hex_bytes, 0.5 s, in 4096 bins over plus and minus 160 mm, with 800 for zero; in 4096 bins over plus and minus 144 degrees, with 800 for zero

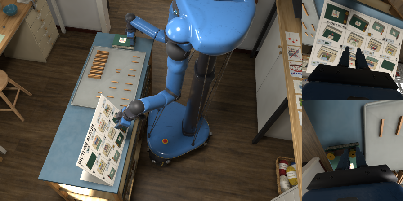R -133 1453 1454, 0 100 0, -12 0 -99, 22. L -174 1300 678, -50 87 3, -7 0 -100, 22. Base. Camera 1510, 0 84 54, 100 -1 0

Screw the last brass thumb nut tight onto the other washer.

7F281E8027FE802B51FF5800800800800800800C3E800800800
